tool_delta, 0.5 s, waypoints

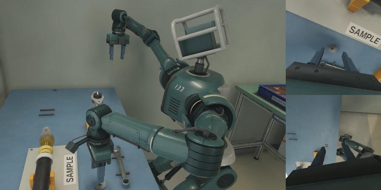R -105 322 1162, -1 100 0, 84 1 55, 53. L -93 540 554, -1 100 0, -43 -1 90, 58. Base. Camera 603, 4 41 91, 99 -10 0

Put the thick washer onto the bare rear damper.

R500500500500500500500 L489497551 B500500500
